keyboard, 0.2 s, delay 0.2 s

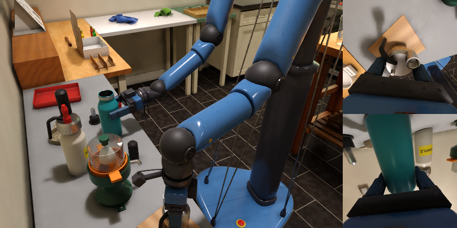R -241 528 826, -83 9 -56, 56 0 -83, 75. L 8 575 414, -1 100 0, 10 0 99, 69. Base. Camera 640, -1 55 83, 100 1 0

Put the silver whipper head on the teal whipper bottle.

R> x10 L> a7 r34 w11 k2 e1 j2 x10
